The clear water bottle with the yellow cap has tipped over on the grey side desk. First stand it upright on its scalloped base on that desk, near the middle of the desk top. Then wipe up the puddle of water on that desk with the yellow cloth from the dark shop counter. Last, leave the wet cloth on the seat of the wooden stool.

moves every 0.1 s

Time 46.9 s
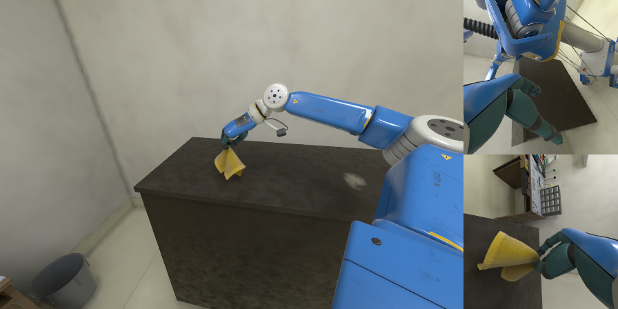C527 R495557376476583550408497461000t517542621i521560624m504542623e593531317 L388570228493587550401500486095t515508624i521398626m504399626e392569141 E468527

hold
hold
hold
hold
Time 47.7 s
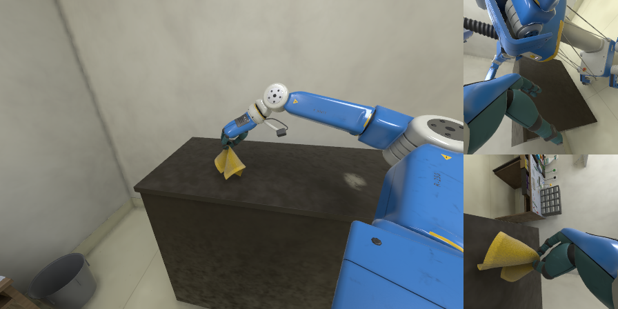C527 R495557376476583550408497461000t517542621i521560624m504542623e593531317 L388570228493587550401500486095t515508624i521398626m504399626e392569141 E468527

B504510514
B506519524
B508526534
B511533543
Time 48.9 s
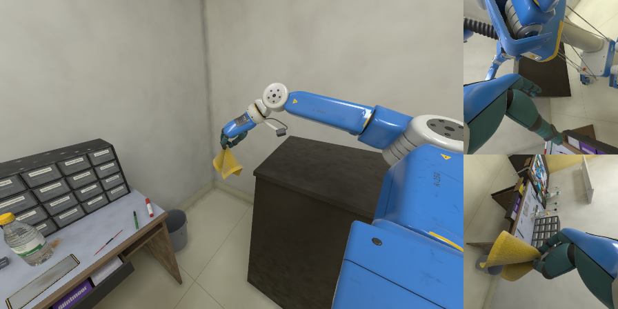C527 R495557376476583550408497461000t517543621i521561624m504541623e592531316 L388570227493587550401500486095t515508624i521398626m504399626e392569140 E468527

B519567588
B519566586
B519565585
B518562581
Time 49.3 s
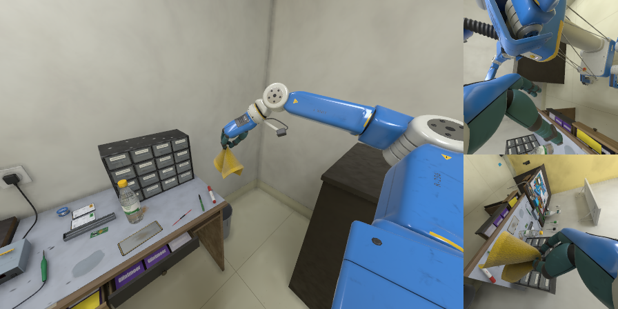C527 R495557376476583550408497461000t518543621i521561624m504541623e593531316 L388570227493587550401500486095t515508624i521398626m504399626e392569140 E468527

B517559578
B516555573
B516551567
B514546560
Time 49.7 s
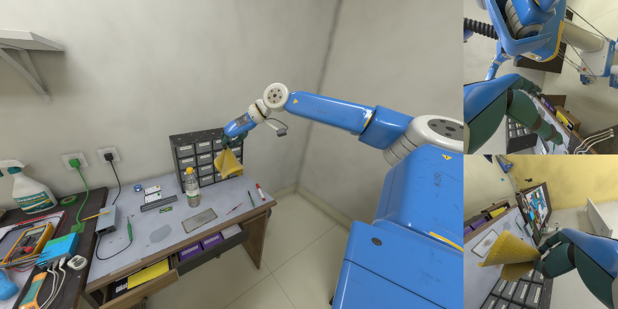C527 R495557376476583550408497461000t518543621i521561624m504541623e588531318 L388570227493586550401500486095t515508624i521398626m504399626e392569138 E468527

B513539552
B511533544
B509525534
R505500501500500501500 B506518525
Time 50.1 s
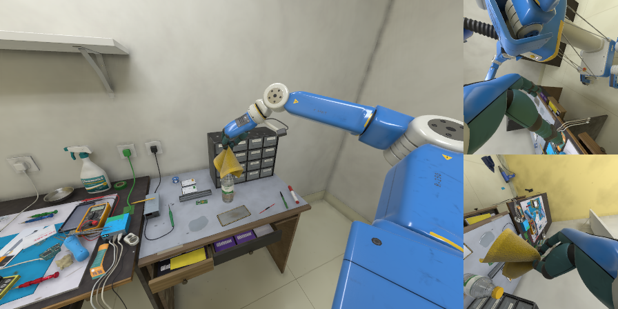C527 R496557376476583551408497461000t518543621i521561624m504541623e594531317 L389570228493586550401500486095t515508624i521398626m504399626e394569141 E468527

B504511515
hold
hold
hold
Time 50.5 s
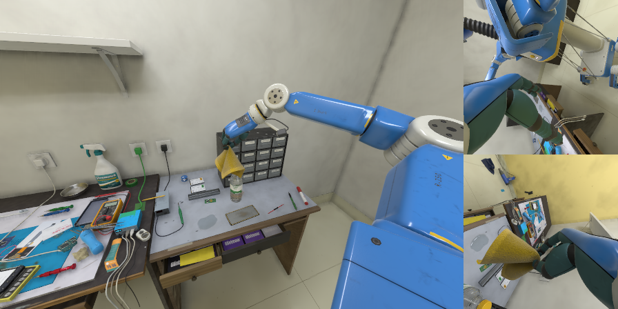C527 R496557377476583551408497461000t518543621i521561624m504541623e594531317 L389570228493587550401500486095t515508624i521398626m504399626e393569141 E468527

hold
hold
hold
hold
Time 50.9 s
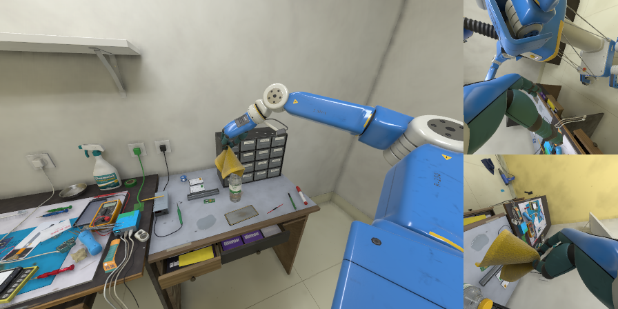C527 R495557376475583550408497461000t518543621i521561624m504541623e593531317 L388570228493587550401500486095t515508624i521398626m504399626e392569141 E468527

hold
R502499500
hold
hold
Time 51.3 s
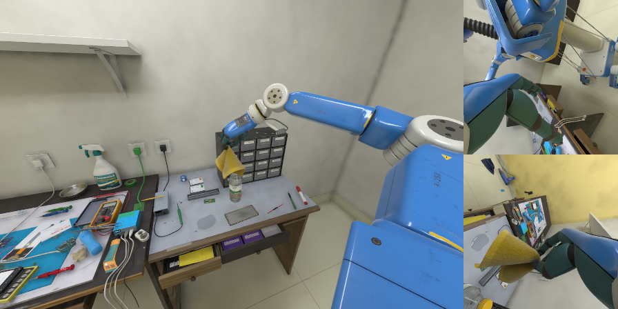C527 R495557376475583550408497461000t518543621i521561624m504541623e593531317 L388570228493587550401500486095t515508624i521398626m504399626e392569141 E468527

hold
hold
hold
hold
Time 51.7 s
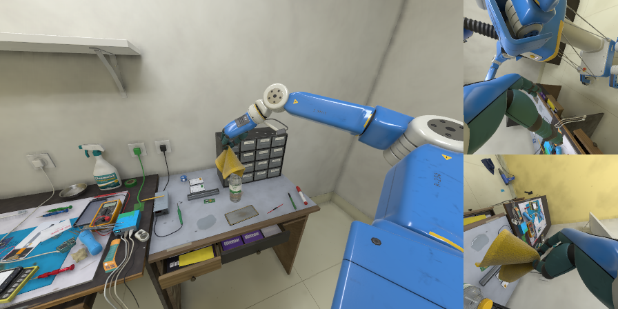C527 R495557376476583550408497461000t518543621i521561624m504541623e593531317 L388570228493587550401500486095t515508624i521398626m504399626e392569141 E468527

hold
hold
hold
hold
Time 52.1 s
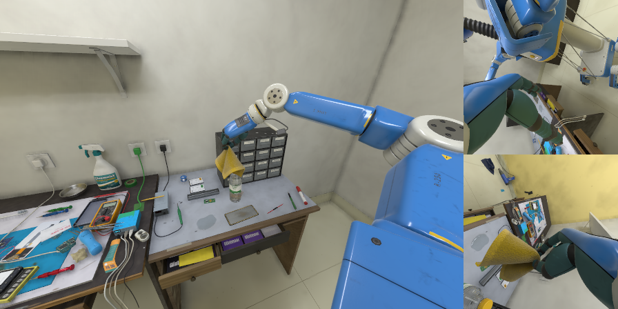C527 R495557376476583550408497461000t518543621i521561624m504541623e593531317 L388570228493587550401500486095t515508624i521398626m504399626e392569141 E468527

hold
hold
hold
hold
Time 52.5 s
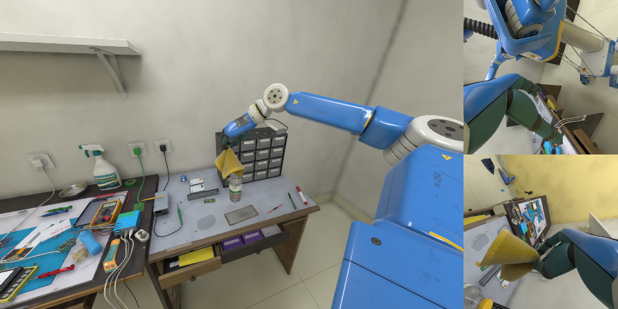C527 R495557376476583550408497461000t518543621i521561624m504541623e593531317 L388570228493587550401500486095t515508624i521398626m504399626e392569141 E468527

hold
hold
hold
hold
